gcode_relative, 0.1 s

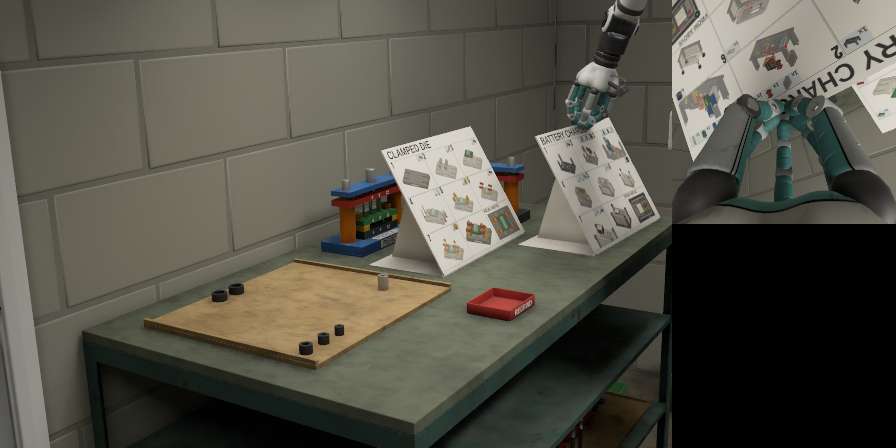R 499 -277 271, 34 0 -94, 94 0 34, 13, tips 0 -15 147, 14 -4 146, 9 12 147, -9 12 147, -12 -5 146. Base. Camera -246 1784 544, 58 -78 -23, -81 -58 -4

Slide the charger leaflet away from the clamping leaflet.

G91 G1 X0.0 Y-9.3 Z0.2 A0.0 B-0.1 C0.4 S10.1
M100 (little) -1.1 0.0 -0.2
